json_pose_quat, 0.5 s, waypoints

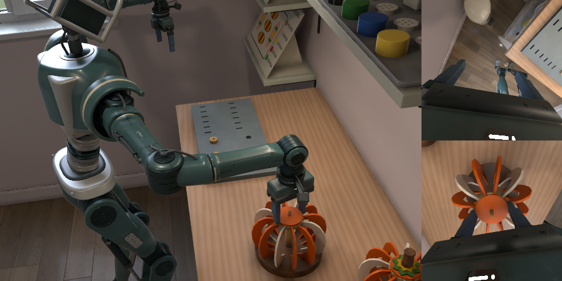R 337 -628 1008, 0 0 -100, -100 9 0, 67. L 453 344 1106, 0 0 -100, 0 -100 0, 110. Base. Camera -226 -1319 1902, 37 72 -59, 86 -50 -7
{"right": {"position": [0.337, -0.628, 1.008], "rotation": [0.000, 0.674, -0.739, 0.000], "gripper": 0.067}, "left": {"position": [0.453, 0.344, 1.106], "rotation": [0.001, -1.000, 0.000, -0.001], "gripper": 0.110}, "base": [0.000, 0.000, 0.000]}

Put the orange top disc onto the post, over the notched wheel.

{"right": {"gripper": 0.077}}
